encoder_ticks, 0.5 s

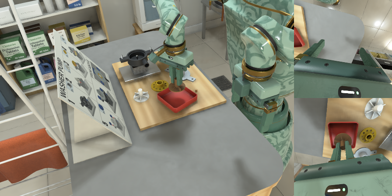R joints 120 -3 -98 79 -103 102 18, 476 83 103, -1 0 -100, 50 -86 0, 15. L joints 154 77 -120 122 155 -127 89, 392 365 168, 0 0 -100, 0 100 0, 110. Torso joints 228. Base. Camera 736 750 658, -16 -74 -66, -94 31 -11
3408,2010,928,2941,875,3208,2250,15,3799,2925,685,3437,3807,606,3062,110,228,0,0,2048

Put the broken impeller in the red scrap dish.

3380,2013,917,2954,860,3180,2272,0,3799,2925,685,3437,3807,606,3061,110,229,0,0,2048
